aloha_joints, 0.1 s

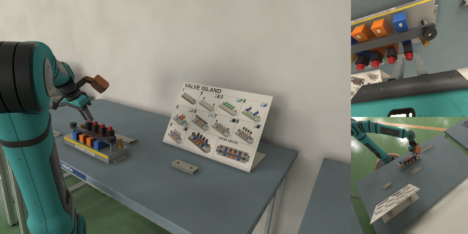R joints -40 -26 129 -25 62 62, 409 184 116, 45 -10 -89, 22 97 0, 28. Camera -385 -568 469, 88 37 -31, 40 -92 4
[-0.698, -0.461, 2.257, -0.434, 1.077, 1.079, 0.25]

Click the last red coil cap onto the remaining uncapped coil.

[-0.704, -0.464, 2.231, -0.432, 1.118, 1.087, 0.25]
